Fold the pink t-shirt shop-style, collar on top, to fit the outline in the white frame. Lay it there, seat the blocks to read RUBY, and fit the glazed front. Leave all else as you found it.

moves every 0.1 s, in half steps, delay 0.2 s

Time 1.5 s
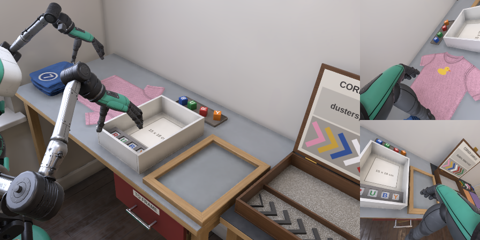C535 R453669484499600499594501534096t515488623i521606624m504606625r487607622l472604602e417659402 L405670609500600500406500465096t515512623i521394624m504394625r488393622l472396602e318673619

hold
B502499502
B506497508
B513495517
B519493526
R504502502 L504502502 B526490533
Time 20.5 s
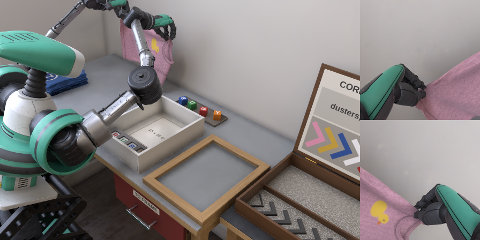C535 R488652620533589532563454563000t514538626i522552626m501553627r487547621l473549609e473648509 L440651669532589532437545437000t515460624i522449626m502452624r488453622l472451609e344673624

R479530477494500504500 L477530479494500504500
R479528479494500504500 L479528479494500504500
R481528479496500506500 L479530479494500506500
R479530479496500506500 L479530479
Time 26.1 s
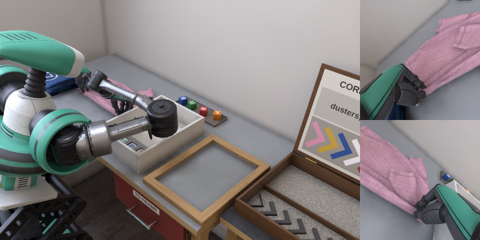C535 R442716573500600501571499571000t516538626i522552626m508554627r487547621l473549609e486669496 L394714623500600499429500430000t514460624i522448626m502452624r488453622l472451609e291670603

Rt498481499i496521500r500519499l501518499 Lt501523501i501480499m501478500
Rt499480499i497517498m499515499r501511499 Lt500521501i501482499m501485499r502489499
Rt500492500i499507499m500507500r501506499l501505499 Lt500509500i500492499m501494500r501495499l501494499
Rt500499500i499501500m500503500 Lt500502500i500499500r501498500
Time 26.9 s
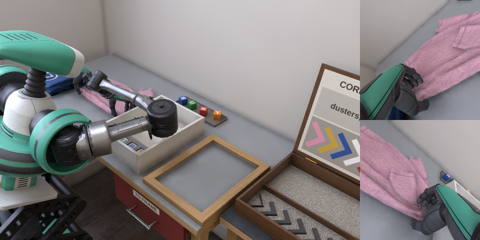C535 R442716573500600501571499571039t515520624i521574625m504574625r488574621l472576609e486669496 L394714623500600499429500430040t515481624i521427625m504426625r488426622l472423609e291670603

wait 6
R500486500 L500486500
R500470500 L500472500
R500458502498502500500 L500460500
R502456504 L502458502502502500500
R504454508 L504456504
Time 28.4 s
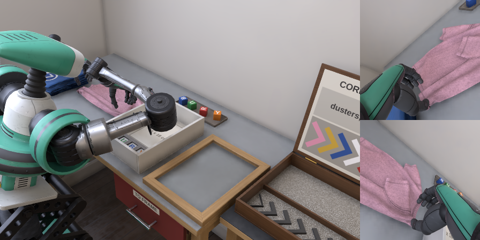C535 R444702575500600500571500570039t515520624i521574625m504574625r488574621l472576609e485662497 L395701624500600500428500430040t515481624i521427625m504426625r488426622l472423609e294672606

R528466539 L528464533
R532470542 L530468535
R532474542 L528474537e545514528
R530480539 L526478533
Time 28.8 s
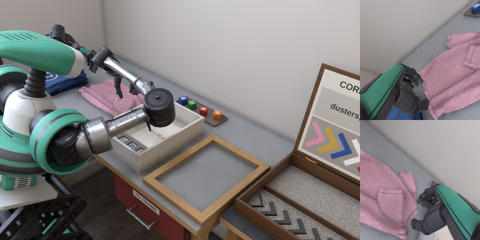C535 R450695583500600499571500570039t515520624i521574625m504574625r488574621l472576609e483660499 L401694630500600500428500430040t515481624i521427625m504426625r488426622l472423609e304676613

R526486533 L524484529
R515492519 L515490517
hold
R500498500
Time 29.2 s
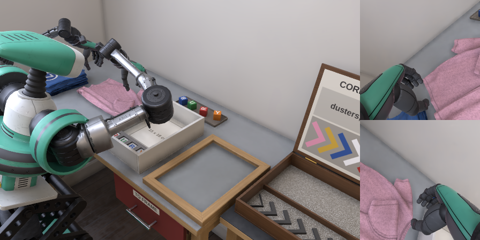C535 R455692590500600499571500570039t515520624i521574625m504574625r488574621l472576609e482659502 L405691636500600500428500430040t515481624i521427625m504426625r488426622l472423609e311678617

hold
hold
R507502512500496502500t500505500i500495500m500495500r500496500l500494500 L508504508t500495500i500504500m500505500r500505500l500506500
R511504525500492502500 L515508515
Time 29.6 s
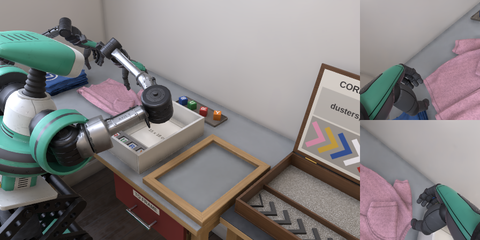C535 R455692590500600500571500570039t515520624i521574625m504574625r488574621l472576609e482659502 L405690636500600500428500430040t515481624i521427625m504426625r488426622l472423609e310678617

R516510537500490500500t500502500i500498500m500498500r500495500 L523514521i500504500m500505500r500505500
R518512543500488500500t501508498i500496499m500498499 L525518521500498500500t500501500i500499500m500499500
R520516545500488500500t500502500i500499500m500498500r500499500 L525520523t500492499i500504500m500501500
R522520545502486500500t500505499i500497500 L525524523t500499500i500502500
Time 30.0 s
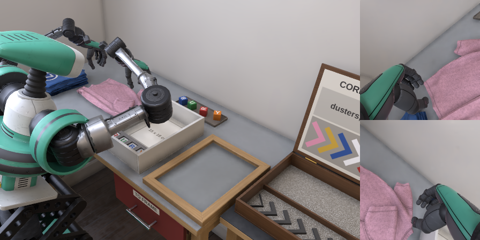C535 R458693596500600499567501575029t515526624i521569625m504570625r488569621l472571609e481661504 L409693640500600500429500430031t515476624i521431625m504431625r488432622l472429609e314680618

R520524547502484500500t500510498i500494499m500497500 L525526523t500497500i500502500
R520528545502484500500t500498500i500501500m499500500 L523530521t501487497i500507498m500505499
R518530543502484500500m500501500 L519532517t500498500i500502500m500501500
R516532539502486500500 L517534515502500498500t499504501i500498500
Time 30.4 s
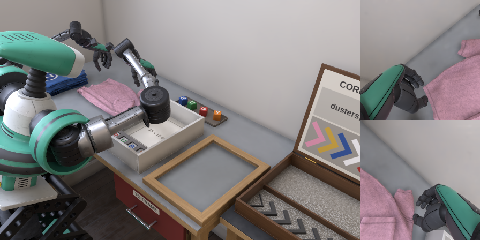C535 R462698606499600499558501581018t515533623i521564625m504567625r488569621l472571609e480664508 L414698645500600500429500430021t516470623i521435625m504433625r488432622l472429609e319682620

R514536535502486500500t500497501 L515536513t499508502i500496501
R512538533500486500500 L513538511502500498500
R512542529500488500500 L510538507
R509540524502488500500 L508536506502500498500
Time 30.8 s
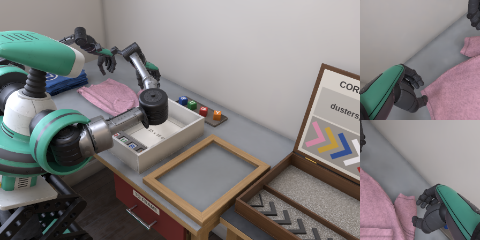C535 R465705613499600499550501587028t515526624i521568625m504568625r488569621l472571609e478668511 L417706648501600501429501430026t515473624i521433625m504433625r488432622l472429609e320685620

R507538518502490500500 L506532504
R507530514502492500500 L504526502502500498500
R502518508 L502514502
R500508504 L500506500
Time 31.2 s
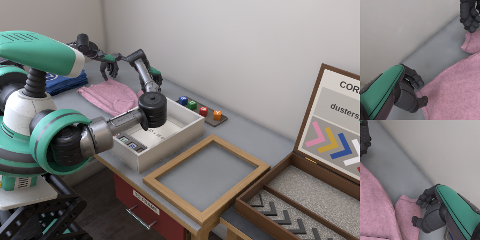C535 R467713618499600500543501590028t515526624i521568625m504568625r488569621l472571609e477672513 L419712649502600502429502430026t515474624i521433625m504433625r488432622l472429609e319687619

R498500500
hold
hold
hold
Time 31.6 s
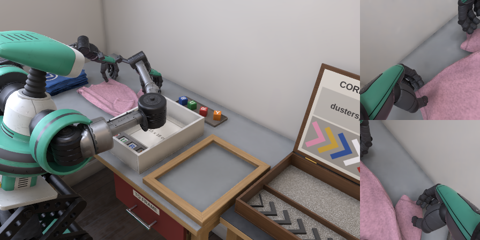C535 R467714618499600500543500590028t515526624i521568625m504568625r488569621l472571609e477673513 L419713649502600502429503430026t515474624i521433625m504433625r488432622l472429609e319687619

R500500500 L498500500
R500506500 L498506500
R500512500498500498500 L500512498
R500518498 L500516498
R500516498 L500516498
R500512500 L498514500
